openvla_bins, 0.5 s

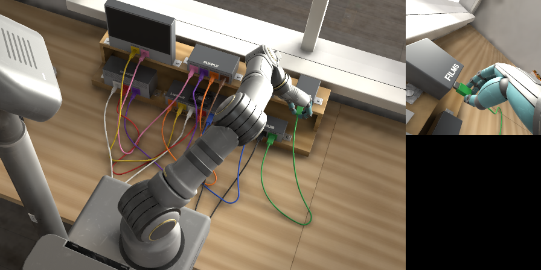R 259 -63 1553, 8 50 86, 88 36 -29, 9, tips 11 31 104, 20 53 105, 5 50 104. Base. Camera 2160, 4 -56 -83

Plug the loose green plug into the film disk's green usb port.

129 123 131 128 128 128 0 128 128 128 128 128 128 128 128 128 128 128 128
